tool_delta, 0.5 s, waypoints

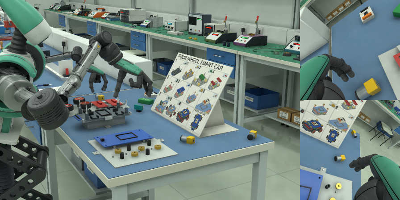R -67 382 1458, 1 100 1, 98 -1 18, 96, tips 15 -12 123, 24 105 124, 6 106 125, -10 40 66, -22 39 59. L -275 535 2135, 0 100 0, -79 0 -62, 48, tips 15 -15 124, 24 -78 126, 6 -78 125, -10 -40 66, -21 -39 60. Base. Camera 583, 0 27 96, 100 1 0

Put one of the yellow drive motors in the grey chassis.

R500500500t500500500m499500500r500500500l500500500 L504502507500500500501t500500500i500500500m500500500r500500500l500500500
